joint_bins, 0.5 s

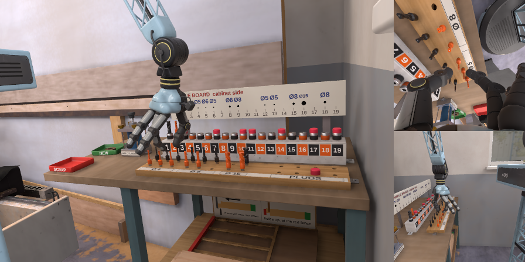R joints 18 51 -31 123 72 36 112, 448 -325 102, 8 15 -98, -76 65 4, 29, tips 0 -27 176, 30 125 157, 0 25 178, -30 124 157. Torso joints 677. Base. Camera -398 -556 311, 97 16 -20, 14 -98 -10

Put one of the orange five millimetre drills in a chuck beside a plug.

135 139 137 124 141 122 116 30 128 132 128 128 128 128 128 123 128 128 128 128 128 128 128 128
